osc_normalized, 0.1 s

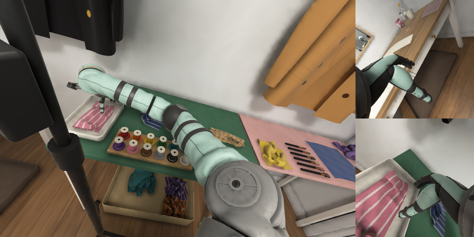R 683 -362 70, 2 0 -100, 48 -88 1, 75, tips 13 -5 104, 18 83 105, 3 83 106. L 666 221 168, 0 0 -100, -99 -16 0, 81, tips 13 10 103, 18 -89 104, 3 -89 105. Base. Head -55 30. Camera 213 -74 499, 31 -71 -63, -78 -57 26

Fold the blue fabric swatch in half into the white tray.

[-0.043, -0.020, 0.017, 0.015, -0.017, 0.050, -0.86, 0.000, 0.000, 0.000, 0.000, 0.000, 0.000, 0.000, 0.000, 0.000, 0.000, 0.000, 0.000, 0.000, 0.000, 0.000, -1.00, 0.000, 0.000, 0.000, 0.000, 0.000, 0.000, 0.000, 0.000, 0.000, 0.000, 0.000, 0.000, 0.000, 0.000]
